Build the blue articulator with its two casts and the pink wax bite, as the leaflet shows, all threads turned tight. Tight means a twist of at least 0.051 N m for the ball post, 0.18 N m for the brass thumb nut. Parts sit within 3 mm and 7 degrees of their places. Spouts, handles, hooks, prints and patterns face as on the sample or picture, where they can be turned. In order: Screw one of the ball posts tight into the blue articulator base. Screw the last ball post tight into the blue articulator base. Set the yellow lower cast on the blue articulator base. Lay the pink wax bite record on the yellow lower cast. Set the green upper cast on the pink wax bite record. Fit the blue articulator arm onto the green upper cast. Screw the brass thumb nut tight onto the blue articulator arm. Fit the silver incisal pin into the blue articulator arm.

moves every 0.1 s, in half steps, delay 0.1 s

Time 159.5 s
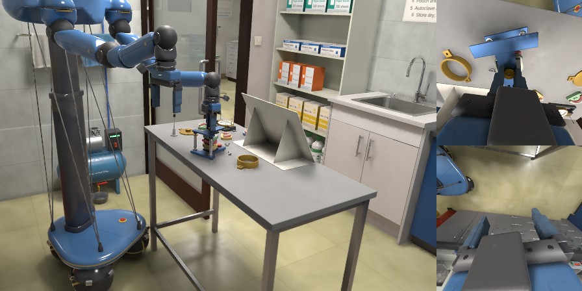C521 R462584554500600500575500434094e404546605 L500636668500600500452500588023e437576717

hold
L500500500
hold
hold
L500488500
L497474503500498500500
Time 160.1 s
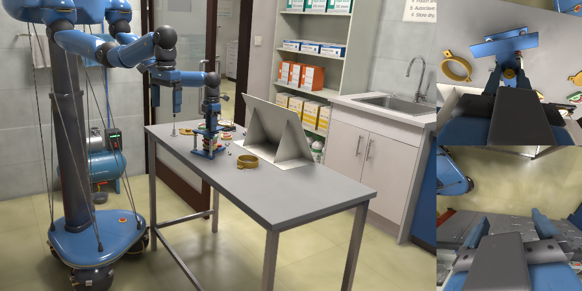C521 R462583554500600500575500434094e403546605 L501635668500600500452500588036e437576717

L486460517499488502500
L474456532495476506500
L461470546490464503500
L452488557486454502500
L448498565484448501500
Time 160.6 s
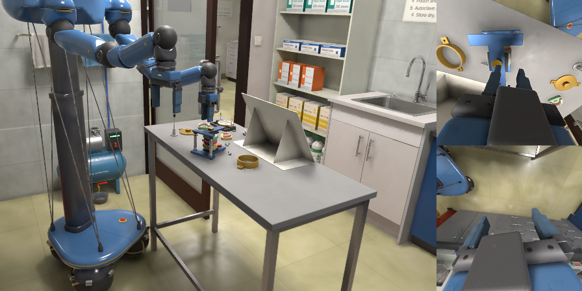C521 R462584554500600500575500434094e404546605 L494626675499600494434504575036e433586722

L445500570479446498500
L440502573472442496500
L435504579470436498500
L429506587473432506492
L427508592476430511500
